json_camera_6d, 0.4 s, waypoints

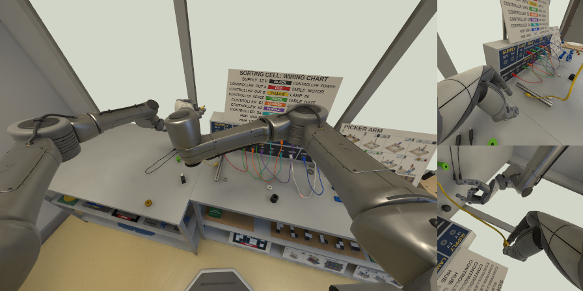R -71 -140 566, 53 -36 77, -84 -36 41, 0, tips 17 40 135, 19 61 137, 7 48 68, -11 46 60. L -172 -9 779, 43 86 28, -70 51 -50, 17, tips 15 -27 134, 17 -74 135, 7 -47 80, -11 -43 71. Base. Camera 1501, 0 -72 -70
{"right": {"position": [-0.071, -0.140, 0.566], "rotation": [-0.134, 0.860, 0.491, -0.839, -0.363, 0.405], "gripper": 0.000, "thumb": [0.017, 0.040, 0.135], "index": [0.019, 0.061, 0.137], "middle": [0.007, 0.048, 0.068], "ring": [-0.011, 0.046, 0.060]}, "left": {"position": [-0.172, -0.009, 0.779], "rotation": [0.572, -0.017, -0.820, -0.701, 0.509, -0.500], "gripper": 0.017, "thumb": [0.015, -0.027, 0.134], "index": [0.017, -0.074, 0.135], "middle": [0.007, -0.047, 0.080], "ring": [-0.011, -0.043, 0.071]}, "base": [0.000, 0.000, 0.000]}

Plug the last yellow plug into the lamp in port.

{"right": {"position": [-0.054, -0.227, 0.516], "rotation": [-0.091, 0.805, 0.586, -0.799, -0.411, 0.440], "gripper": 0.000, "thumb": [0.020, 0.059, 0.128], "index": [0.021, 0.041, 0.129], "middle": [0.007, 0.048, 0.068], "ring": [-0.011, 0.046, 0.060]}, "left": {"position": [-0.146, -0.015, 0.784], "rotation": [0.567, -0.095, -0.818, -0.677, 0.511, -0.529], "gripper": 0.018, "thumb": [0.015, -0.027, 0.134], "index": [0.016, -0.074, 0.135], "middle": [0.007, -0.047, 0.080], "ring": [-0.011, -0.043, 0.072]}, "base": [0.000, 0.000, 0.000]}
